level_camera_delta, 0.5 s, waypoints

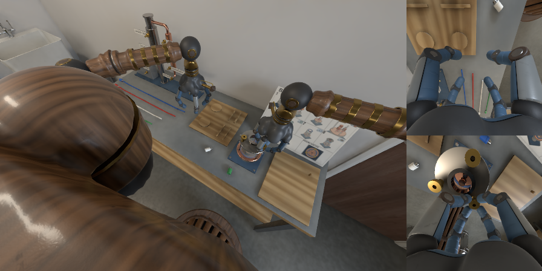R 276 580 347, 0 100 0, 65 0 -76, 25, tips 0 -22 179, 22 0 180, 0 22 180, -22 0 180. L -50 560 594, 0 100 0, 21 0 -98, 84, tips 0 52 179, 52 0 179, 0 -52 179, -52 0 179. Camera 1608, 0 82 57, 100 0 0

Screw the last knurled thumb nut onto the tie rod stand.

R500500500500596500482t500511494i484501491m500483491r517500491 L500500500500500500501t500500500i500500500m500499500r500500500
